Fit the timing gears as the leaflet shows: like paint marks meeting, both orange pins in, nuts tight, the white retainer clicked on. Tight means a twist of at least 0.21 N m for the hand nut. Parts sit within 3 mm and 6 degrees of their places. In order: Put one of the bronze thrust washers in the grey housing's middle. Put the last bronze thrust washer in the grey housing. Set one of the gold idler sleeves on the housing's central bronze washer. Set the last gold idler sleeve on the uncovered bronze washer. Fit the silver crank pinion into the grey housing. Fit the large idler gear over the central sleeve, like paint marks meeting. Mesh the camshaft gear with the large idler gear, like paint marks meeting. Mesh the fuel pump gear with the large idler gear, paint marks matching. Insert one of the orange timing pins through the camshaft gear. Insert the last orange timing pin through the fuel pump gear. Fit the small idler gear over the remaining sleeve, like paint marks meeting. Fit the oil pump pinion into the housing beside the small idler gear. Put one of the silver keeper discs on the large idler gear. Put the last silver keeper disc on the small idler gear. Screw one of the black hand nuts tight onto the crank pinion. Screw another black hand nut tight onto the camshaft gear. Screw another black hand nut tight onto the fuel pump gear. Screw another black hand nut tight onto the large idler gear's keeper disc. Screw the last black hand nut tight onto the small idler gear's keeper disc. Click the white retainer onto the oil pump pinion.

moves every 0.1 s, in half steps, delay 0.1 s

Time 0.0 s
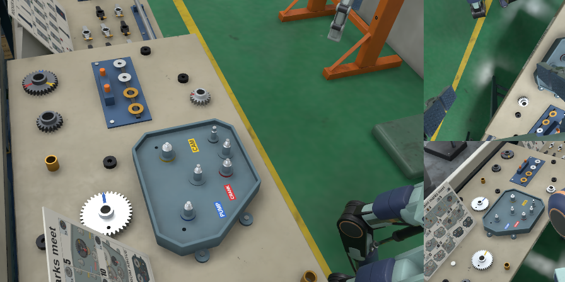C549 R583622446499600500450499413138e647532389

hold
B502499503
B506496511
B512492521
B518489532
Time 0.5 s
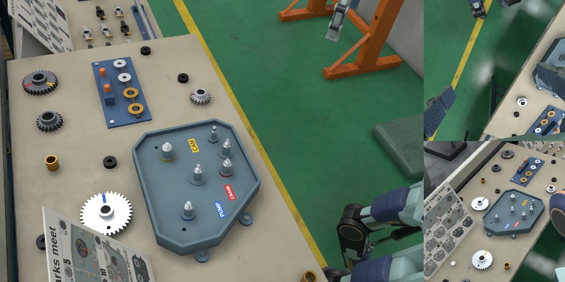C549 R581622446499600500452500412138e647532390

B524486542
B529483551
B534480559
B538478565
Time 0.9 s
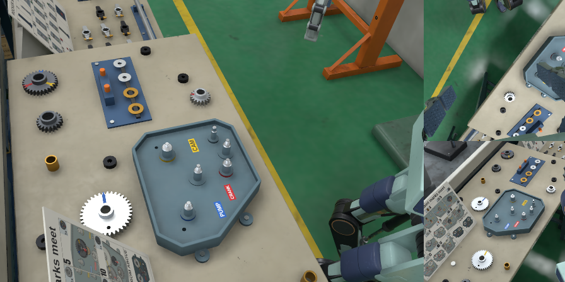C549 R566622445499600500465500406138e640532398

B541477570
B543476575
B545475578
B545475577
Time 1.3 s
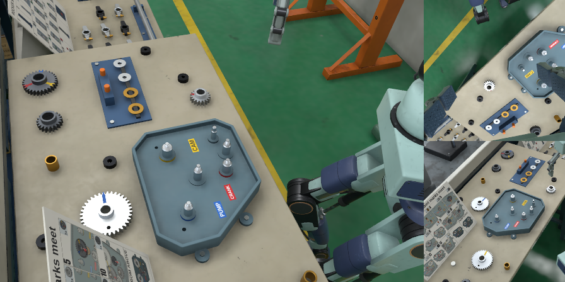C549 R542622441500600500486500401138e625532411

B545475578
B544476576
B542477573
B539478567
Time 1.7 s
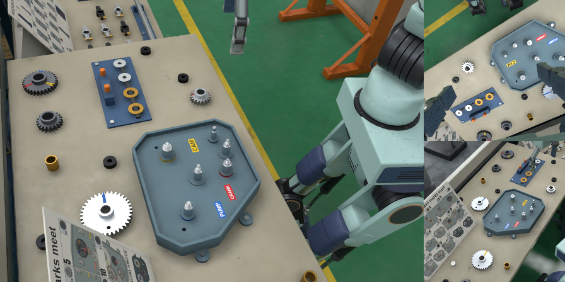C549 R518622430500600500510500400138e605532420

B535480560
B531482554
B526485546
B520488536
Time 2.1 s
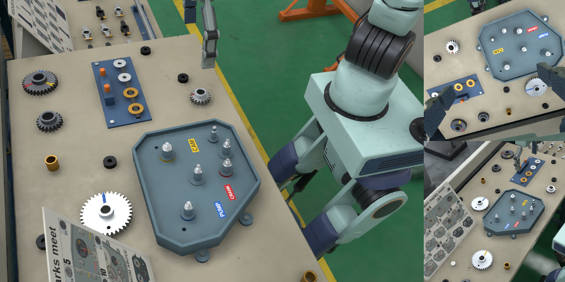C549 R502622418500600500527500404138e589532424

B514491526
B508495515
hold
hold
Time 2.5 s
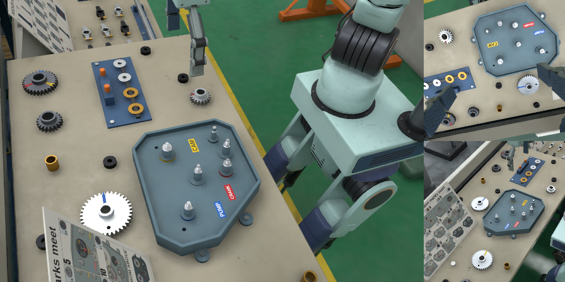C549 R497622413500600500534500406138e581532425

hold
hold
hold
hold
R489516513
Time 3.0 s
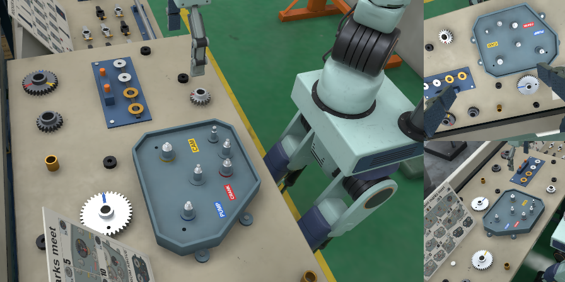C549 R497622413500600499534499406138e582532425

R476534525500498500460
R464552536500490500460
R459562545500482500460
R460562547500474500460
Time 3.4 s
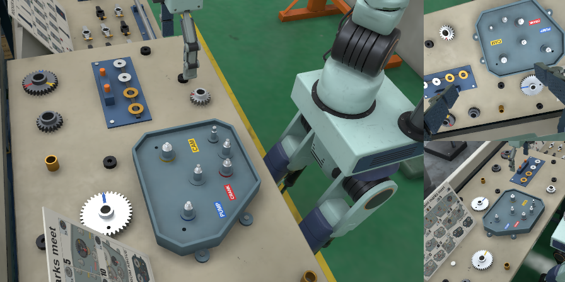C549 R492629418500600499537499407127e576533419

R460560544500468500460
R460558544501466502460
R460560544501464502471
R462558543501464502500
